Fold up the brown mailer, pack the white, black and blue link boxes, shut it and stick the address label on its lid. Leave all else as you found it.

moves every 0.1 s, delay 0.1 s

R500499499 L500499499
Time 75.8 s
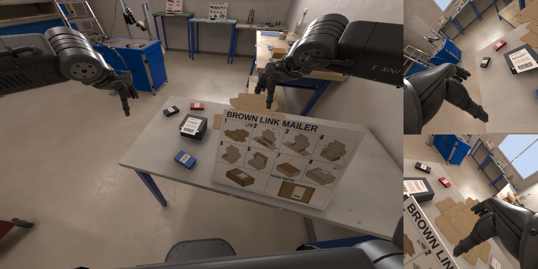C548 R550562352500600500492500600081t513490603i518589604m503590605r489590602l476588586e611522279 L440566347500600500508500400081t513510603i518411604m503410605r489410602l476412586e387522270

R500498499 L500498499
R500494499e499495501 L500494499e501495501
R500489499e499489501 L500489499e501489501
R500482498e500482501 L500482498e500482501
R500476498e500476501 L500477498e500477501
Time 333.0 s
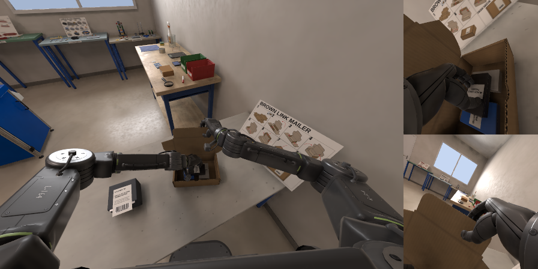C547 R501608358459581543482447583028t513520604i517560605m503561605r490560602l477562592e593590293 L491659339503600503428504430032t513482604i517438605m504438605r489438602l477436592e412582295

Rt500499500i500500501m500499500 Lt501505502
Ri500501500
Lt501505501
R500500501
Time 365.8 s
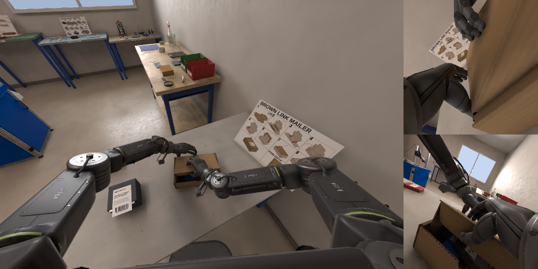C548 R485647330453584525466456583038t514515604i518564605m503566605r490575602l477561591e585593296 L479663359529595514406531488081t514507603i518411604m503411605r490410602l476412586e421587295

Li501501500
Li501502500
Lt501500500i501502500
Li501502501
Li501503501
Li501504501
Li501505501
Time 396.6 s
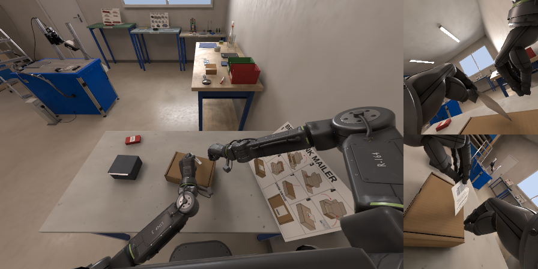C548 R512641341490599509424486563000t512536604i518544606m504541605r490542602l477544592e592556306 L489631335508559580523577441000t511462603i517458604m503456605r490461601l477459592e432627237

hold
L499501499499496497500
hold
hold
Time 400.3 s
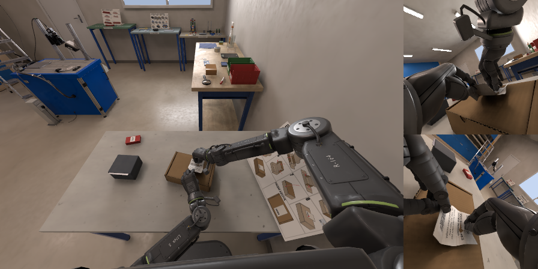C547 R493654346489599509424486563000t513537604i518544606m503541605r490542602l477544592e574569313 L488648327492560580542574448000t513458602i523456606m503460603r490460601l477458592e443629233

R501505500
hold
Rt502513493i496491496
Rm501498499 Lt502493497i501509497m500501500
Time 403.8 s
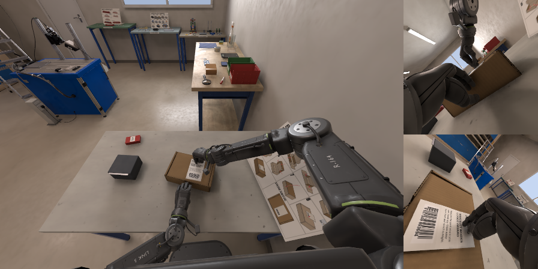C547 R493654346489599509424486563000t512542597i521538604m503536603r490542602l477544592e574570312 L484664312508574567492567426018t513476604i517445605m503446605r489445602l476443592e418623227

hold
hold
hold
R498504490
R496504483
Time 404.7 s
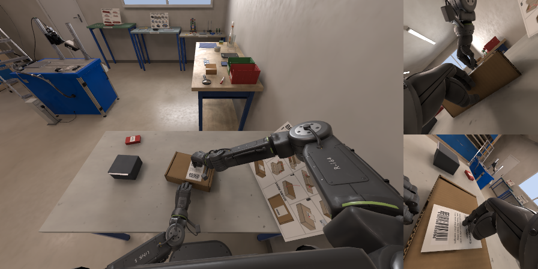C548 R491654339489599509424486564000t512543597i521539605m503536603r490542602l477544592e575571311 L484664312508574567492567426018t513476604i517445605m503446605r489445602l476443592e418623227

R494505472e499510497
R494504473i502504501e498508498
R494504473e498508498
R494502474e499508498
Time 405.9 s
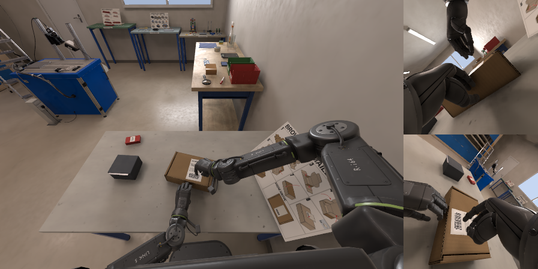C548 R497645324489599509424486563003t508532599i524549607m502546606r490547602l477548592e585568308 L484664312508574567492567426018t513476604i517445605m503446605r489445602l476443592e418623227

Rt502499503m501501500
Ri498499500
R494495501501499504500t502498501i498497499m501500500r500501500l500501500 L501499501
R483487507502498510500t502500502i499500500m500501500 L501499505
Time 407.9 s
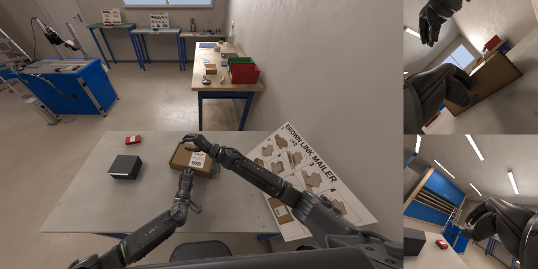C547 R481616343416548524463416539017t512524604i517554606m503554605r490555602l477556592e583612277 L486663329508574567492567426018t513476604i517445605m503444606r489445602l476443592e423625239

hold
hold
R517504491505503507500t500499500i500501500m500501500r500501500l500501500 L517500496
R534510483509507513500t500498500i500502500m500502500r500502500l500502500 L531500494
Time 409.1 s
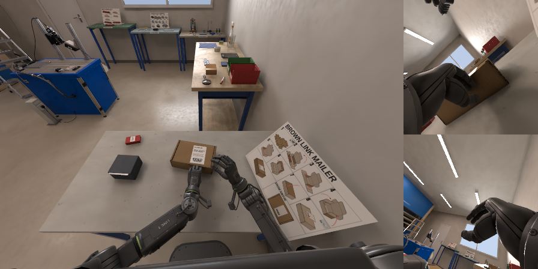C547 R512625325423517561496403522025t512521604i517558606m503558605r489559602l477560592e572625227 L496663335507574567492567427017t513476604i517445605m503447605r489445602l476443592e432627243

R533502469506518500500e496487458 L495496492
L497497493m500499500
R506500494
R501500499501501500500
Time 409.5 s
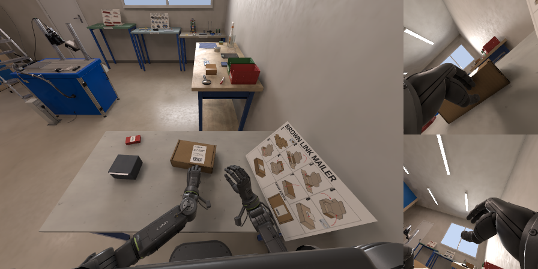C547 R525626315439511578501401515027t512519604i517559606m503559605r489560603l477562592e569621212 L495662334508574567492567426018t513476604i517445605m504445605r489445602l476443592e431627243

Lm500501500
hold
R507498491501504499500t501499500i500501500m500502500r500501500l500501500e501495491 L496488498496503499500t500502500i500499500m500499500r500499500l500499500e488497501
R520497479503512498500e504486476 L491466495490507498500e469491504
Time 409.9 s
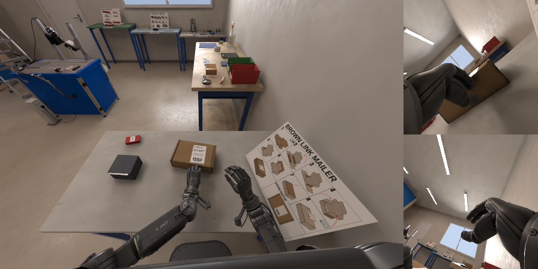C547 R525626315439511579501401514027t512519604i517559606m503559605r489560603l477562592e569621211 L495662333508574567492567426018t513476604i517445605m503446605r489445602l476443592e431627242

R533496466504520497500t500498500i500502500r500502500l500502500e507477462 L489445500485512497500t500503500i500497500m500497500r500497500l500497500e455483519
R540494460505524495500e508471456 L493435510482516496500i500498500r500498500e453475541
R541491457505526494500t500498500i500502500m500502500r500502500l500502500e504468455 L499435525481518496500t500503500i500497500m500497500r500497500l500497500
R541488459505527492500e503465456 L505439537480518496500t500502500
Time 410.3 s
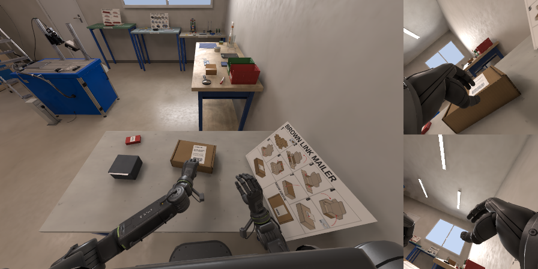C547 R536624305457510590499401510031t512518604i517561606m503561605r489561603l477563592e571615201 L492646335518583552484555418023t512479604i517443605m503443605r489442602l477441592e420623248

R541485459504527491500t500498500i500502500r500502500l499502500e504463459 L508442545480517496500t500503500i500497500m500497500r500497500l500497500
R540483460503527490500e503461462 L509443548480516496500t500502500
R533485466502522491500e501467470 L509442550481516496500t500503500i500497500m500497500r500498500l500497500
R520490478502514494500e499480482 L508442550481515496500t500502500
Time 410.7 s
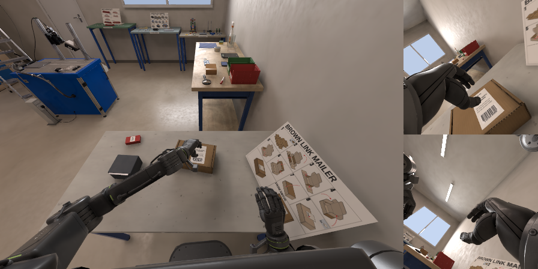C548 R550620292486509599492401508034t513516604i517563606m503563605r489563603l477565592e573603187 L495629348529591528470537412029t512481604i517440605m503440605r489439602l477438592e412609271

Re498492493 L508442551481515496500t500503500i500498500m500498500r500498500l500498500
R503499497 L508442551481515496500t500502500r500498500e524444553
L509442552481515496500t500503500i500498500m500498500r500497500l500498500
L510442551482515496500i500498500m500498500l500498500
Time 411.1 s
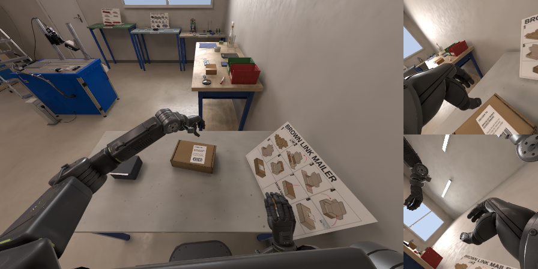C547 R554618288495508600488401507035t512516604i517563606m503563605r489564603l477566592e573598182 L497613362535594505457521412034t512484604i517438605m503438605r489437602l477436592e415590292

L510451541485513496500
L507468524
L503485509
R499499498
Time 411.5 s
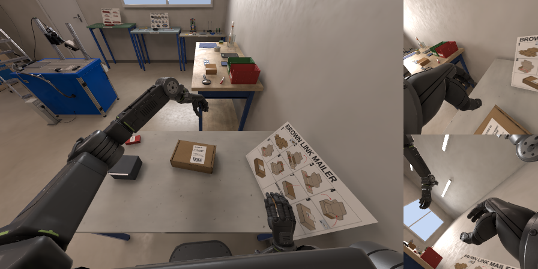C548 R554618288495508600489401507035t512516604i517563606m503563605r489564603l477566592e572598182 L500597375538591482445507417037t512486604i517436605m503436605r489435602l477434592e429574304

hold
hold
hold
B500500494
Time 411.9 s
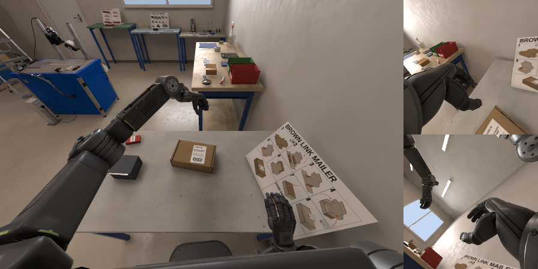C548 R554618288495508600489401507035t512516604i517563606m503563605r489564603l477566592e572598182 L500596376538591482444507417038t512486604i517436605m503436605r489435602l477434592e430574305

B499500484
B498500472
B498501461
B497501450
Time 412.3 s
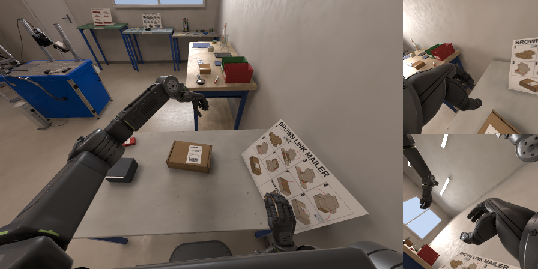C548 R554618288495508600489401507035t512516604i517563606m503563605r489564603l477566592e573598183 L500596376538591482445507417038t512486604i517436605m503436605r489435602l477434592e429574303

B497501441
B496501433
B496501426
B496501421
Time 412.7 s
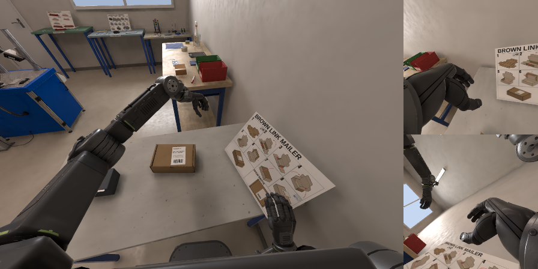C548 R554618288495508600489401507035t512516604i517563606m503563605r489564603l477566592e573598184 L500596376538591482445507417038t512486604i517436605m503436605r489435602l477434592e428574303

B496502418
B495502416
B495501417
B495501419
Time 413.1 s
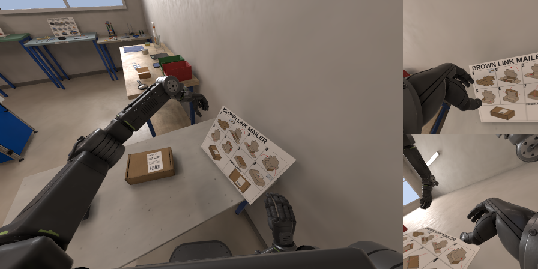C548 R554618288495508600489401507035t512516604i517563606m503563605r489564603l477566592e572598182 L500596376538591482444507417038t512486604i517436605m503436605r489435602l477434592e430574304

L500499498 B496501423
B496502428
B496501435
B497501443
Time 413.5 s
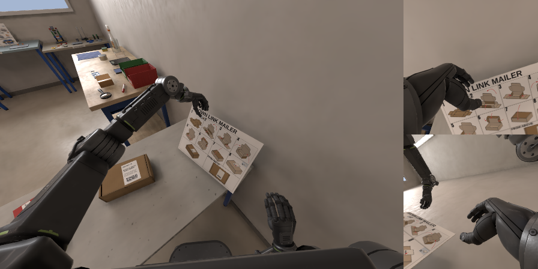C548 R554618288495508600489401507035t512516604i517563606m503563605r489564603l477566592e573598184 L500596376538591482444507417038t512486604i517436605m503436605r489435602l477434592e428574303

B498501453
B498501465
B498500476
B499500488
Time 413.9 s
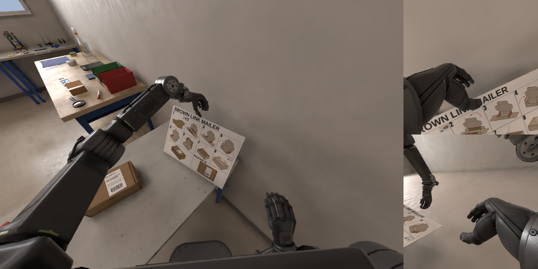C548 R554618288495508600489401507035t512516604i517563606m503563605r489564603l477566592e572598182 L500596376538591482444507417038t512486604i517436605m503436605r489435602l477434592e430574304

hold
hold
L498516500
L497531500t500497500i500502500m500503500r500502500l500502500
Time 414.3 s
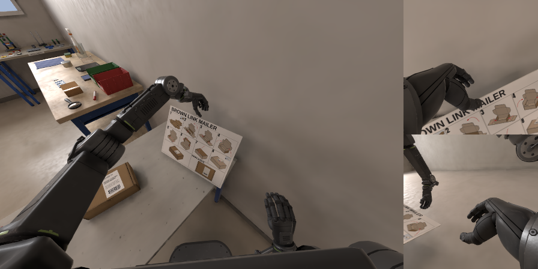C548 R554618288495508600489401507035t512516604i517563606m503563605r489564603l477566592e572598182 L500596376538591482445507417038t512486604i517436605m503436605r489435602l477434592e430574304

L497538500500499499500t501492499i500504499m500502499
L498533499t500497500i500502500m500502500l500502500
L499524499t500496500i500502500m500501500r500504500l500504500
L499517498500500500500t501486497i500508499m500505499
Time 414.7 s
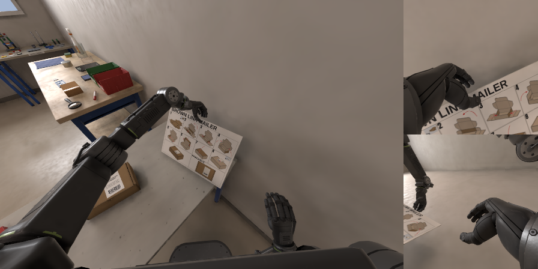C548 R554618288495508600489401507035t512516604i517563606m503563605r489564603l477566592e572598182 L500607376539590482445507417030t513481604i517439605m503438605r489437602l477436592e430579303

L500509499t500501500i500501500m500501500
Lt501489497i500507499m500504499
Lt499506502i500498501m500500501
L499500499t500502501i500501500m500502500r500503500l500503500
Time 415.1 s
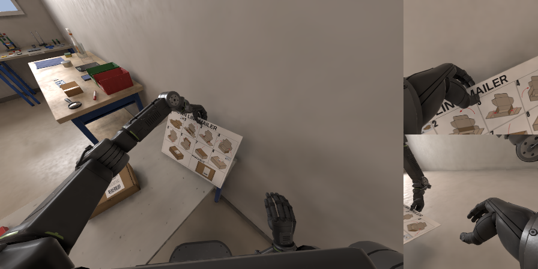C548 R554618288495508600489401507035t512516604i517563606m503563605r489564603l477566592e572598182 L500611376539590482445507417019t513474603i517444605m503441605r489441602l477439592e431581302

Lt500503501m500500501
Lt501491498i500505499m500503499r500505500l500505500
Lt500498500i500503500m500504500
Lt500493498i500503499m500502499
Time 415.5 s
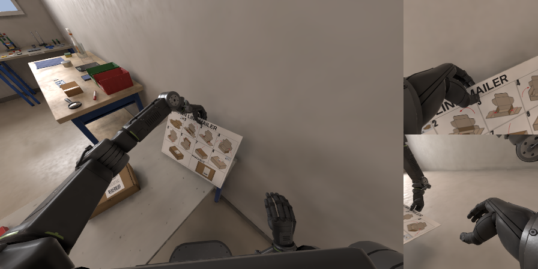C548 R554618288495508600489401507035t512516604i517563606m503563605r489564603l477566592e572598182 L500611376539590482445507417016t513473603i517446605m503443605r489445602l477443592e431581302

Lt501483494i500508498m500505499
Lt503472486i499515494m500508497
Lt502480491i500510497m500506498r500503500l500503500
Lt501487494i500512496m500504499r500505500l500505500
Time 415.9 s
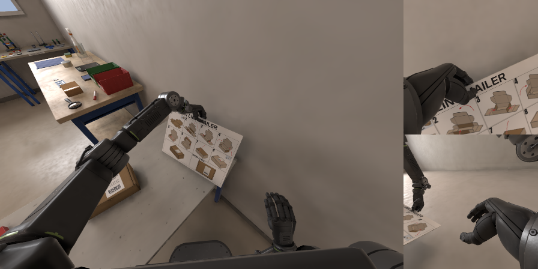C548 R554618288495508600489401507035t512516604i517563606m503563605r489564603l477566592e572598182 L500611376539590482445507417000t514461600i517449604m503450603r489446602l477444592e431581302

Lt501488494i500515494m500503499
L500499499t501486494i499516494m500504499r500504500l500504500
Lt501485492i499517493m500505498
Lt501483492i499518493r500502500l500502500
Lt501482490i500519492m501506498r500502500l500502500
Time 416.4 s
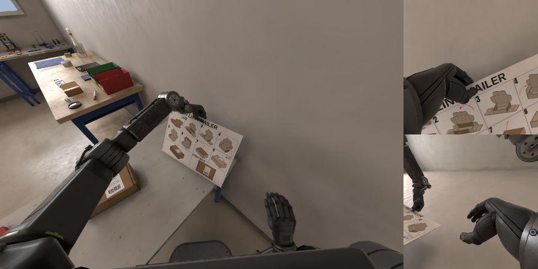C548 R554618288495508600489401507035t512516604i517563606m503563605r489564603l477566592e572598182 L500611377539590482445507417000t514461600i517449604m503451603r489452602l477450592e431581302

Lt502481489i500520491
Lt502479488i503520491m501507498l501503499
hold
hold
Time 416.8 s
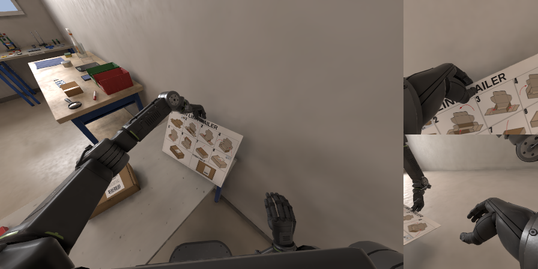C548 R554618288495508600489401507035t512516604i517563606m503563605r489564603l477566592e572598182 L500611377539590482445507417000t516461601i518450605m504452604r489453602l477451592e431581302

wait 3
L500499498
Lt497479488i497521490m500506497r500501500l500501500
hold
L500499499
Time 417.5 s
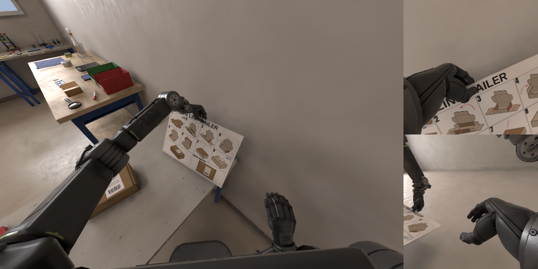C548 R554618288495508600489401507035t512516604i517563606m503563605r489564603l477566592e572598182 L500611376539590481445506417000t517461601i519450605m504453604r489454602l477452591e431581302

L500499499
hold
hold
L496496494502500499500i501521489m500507496l502501500
L492492487503500499500
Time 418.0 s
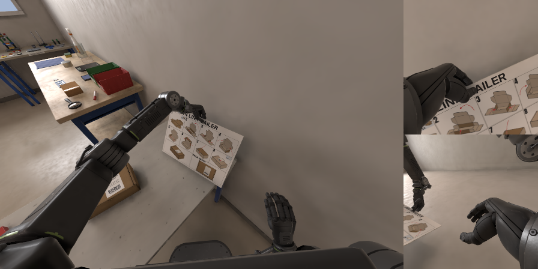C548 R554618288495508600489401507035t512516604i517563606m503563605r489564603l477566592e572598182 L500611376539590481445507417000t515461601i515451605m503452604r489454602l476452592e431581302

L486487479504500498500
L482485473505500497500t497480488m501507496
L479484468505500496500
L477482465506500496500
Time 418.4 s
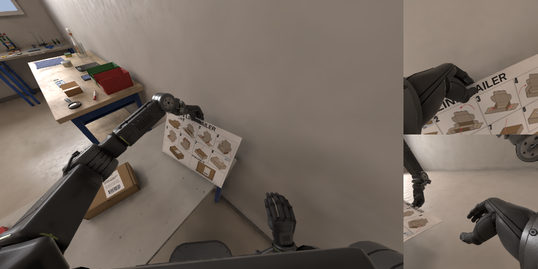C548 R554618288495508600489401507035t512516604i517563606m503563605r489564603l477566592e572598182 L496607370541590486445511417000t515461601i518451605m503453604r489454602l478452592e423583299

L477478464505500496500i498520490r501505498e457503476
L478474466505500496500
L482474472504501496500
L487477479r500503498l499501499
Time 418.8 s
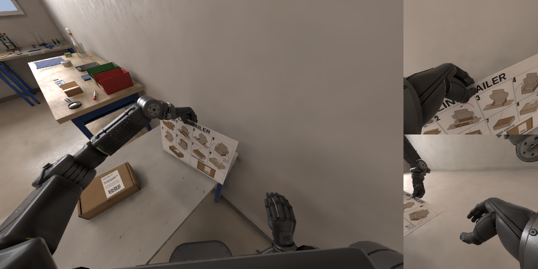C548 R554618288495508600489401507035t512516604i517563606m503563605r489564603l477566592e573598182 L489600359545589492447519418000t514461601i519452605m503453604r490455602l478452592e409585291

L492473487
L497465494
L499457497
L502457496500500500500
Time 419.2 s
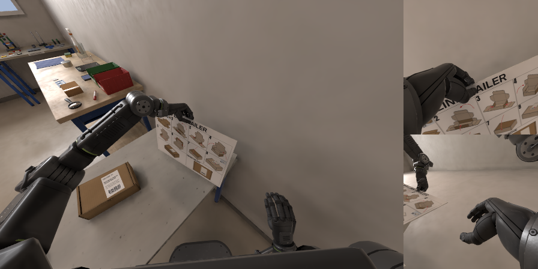C548 R554618288495508600489401507035t512516604i517563606m503563605r489564603l477566592e573598182 L486591355546588493446521418000t514461601i519452605m504453604r489455602l477453591e404583289

L507468486501499500500r501503499l501500500
L513482474501498500500
L517493465500497500500
L519497461500496500500
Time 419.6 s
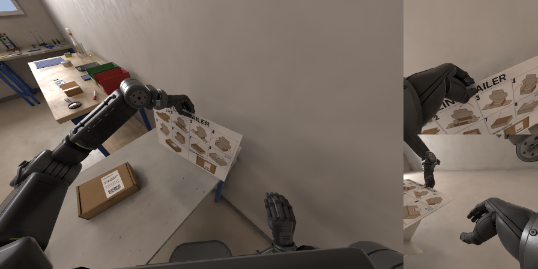C548 R554618288495508600489401507035t512516604i517563606m503563605r489564603l477566592e572598182 L488582351546589494447522418000t514461601i519452605m504453604r489454602l478452591e404578290

L520498461500496499500
L519499463500496499500
L514500473
hold
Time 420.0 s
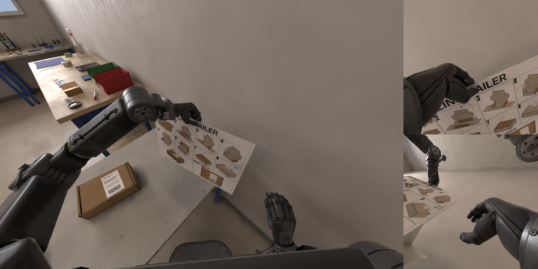C547 R554618288495508600489401507035t512516604i517563606m503563605r489564603l477566592e572598182 L495582339547588496452522415000t514461601i519452605m504453604r490455602l478452591e403580289

hold
hold
hold
Lt497479488i497520489 B497498504
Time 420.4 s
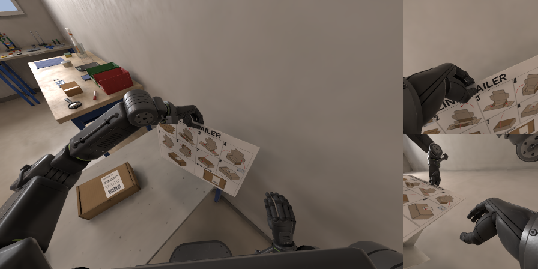C548 R554618288495508600489401507035t512516604i517563606m503563605r489564603l477566592e572598182 L496582337547588496452522415000t514461601i519452605m504453604r490455602l478452591e403581289

L500498498 B488493516
B476486534
B465478551
B458472562
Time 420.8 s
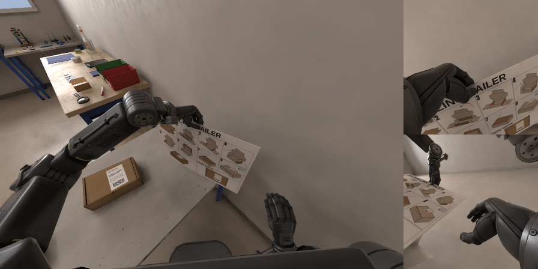C548 R555618287495508600488401508035t512516604i517563606m503563605r489564603l477566592e572597180 L496582335547588496452521415000t514462602i518452604m504453604r490455602l478452591e404581290

B454470568
B455471567
B459474560
B468479547
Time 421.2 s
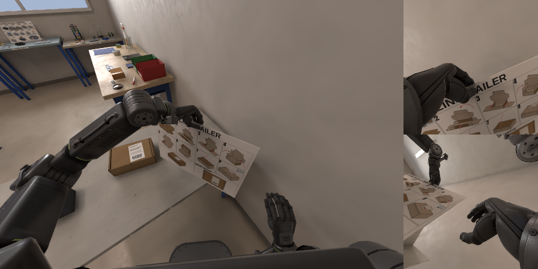C547 R554618288495507600489401507035t512516604i517563606m503563605r489564603l477566592e570598184 L496581337547588496452522415000t514462602i518452604m504453603r490455602l478452591e403581294

B479487530
B492495514
B499499510
B500501518
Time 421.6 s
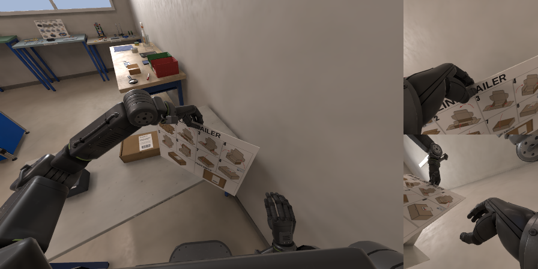C547 R554618289495507600489401507035t512516604i517563606m503563605r489564603l477566592e571598184 L496581337547588496452522415000t514462602i518452604m504453603r490455602l478452591e402581290

B498500531
B497500543
B497500554
B496500563
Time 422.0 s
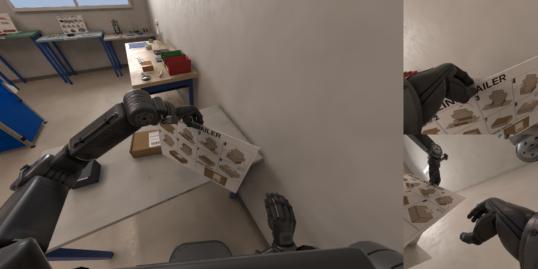C548 R554618288495508600489401507035t512516604i517563606m503563605r489564603l477566592e572598181 L496582336547588496452522415000t514462602i518452604m504453603r490455602l478452591e404581291

B496499571
B495499577
B495500581
B495500583
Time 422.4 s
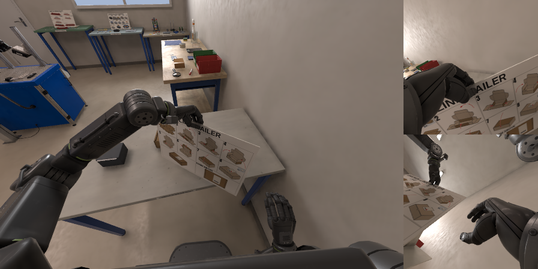C548 R554618288495508600489401507035t512516604i517563606m503563605r489564603l477566592e571598180 L496582337547588496452521415000t514462602i518452604m504453603r490455602l478452591e405581292

B495499583
B495499580
B495500575
B496500569
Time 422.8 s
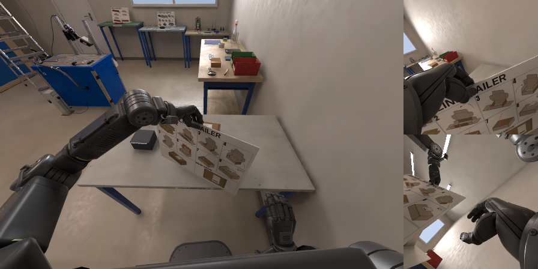C547 R554618288495508600489401507035t512516604i517563606m503563605r489564603l477566592e572598181 L496582337547588496452522415000t514462602i518452604m504453603r490455602l478452591e405581292

B496499562
B497499552
B498500541
Lt497479488i498521489r500502499l499500500 B499500529
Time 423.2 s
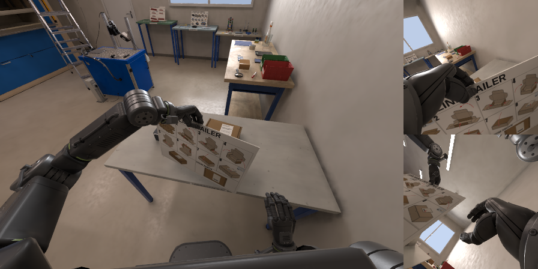C548 R554618288495508600488401507035t512516604i517563606m503563605r489564603l477566592e573598182 L496582337547588496452522415000t514462602i518452604m504453603r490455602l478452591e403581289

B499500517
hold
hold
hold
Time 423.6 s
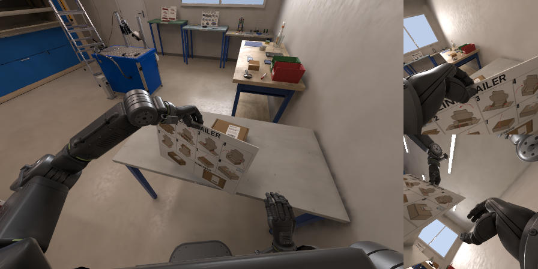C548 R554618288495508600489401507035t512516604i517563606m503563605r489564603l477566592e573598182 L496582337547588496452522415000t514462602i518452604m503453603r489455602l477452591e403581289

L516505498500495500500 B500500500
L531512496500491500500
L545518495500487500500
L549519495501486500500
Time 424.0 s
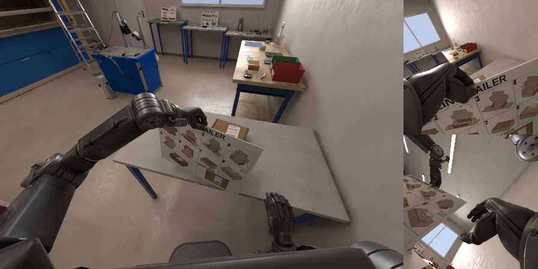C547 R554618288495508600488401507035t512516604i517563606m503563605r489564603l477566592e573598182 L502584336547588498457521412000t514462602i518452604m503453603r489455602l477452591e406582290

L550519495501485500500e544508518
L548520494501486500500e540498519
L538527495501488500500e529496514
L527534496501492500500e521505505
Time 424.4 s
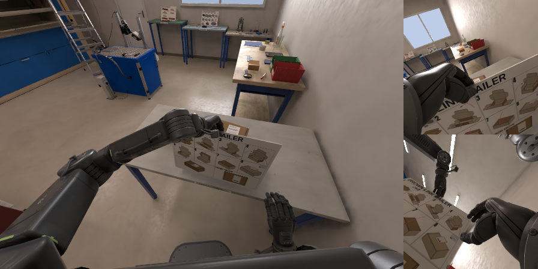C548 R554618288495508600489401507035t512516604i517563606m503563605r489564603l477566592e572598182 L518591336546588506471521407000t513462602i518452604m503453604r489454602l477452591e420586296

L514532497e511510498
L506525499500498500500
L503515508499499500500
L504510518497500501500
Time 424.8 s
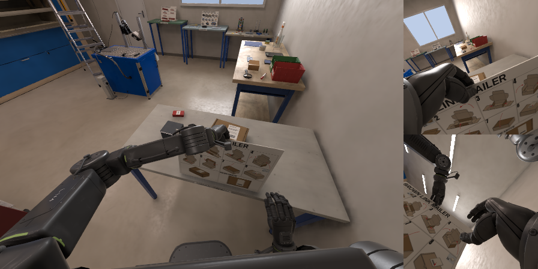C548 R554618288495508600489401507035t512516604i517563606m503563605r489564603l477566592e572598182 L523601335546589509477521405000t513462602i518452604m503453604r489454602l477452591e425588297

L507508530495500501500
L509510537494500502500
L509513541493500502500
L509515541493500502500t497480489i499522488m501508496r501502500
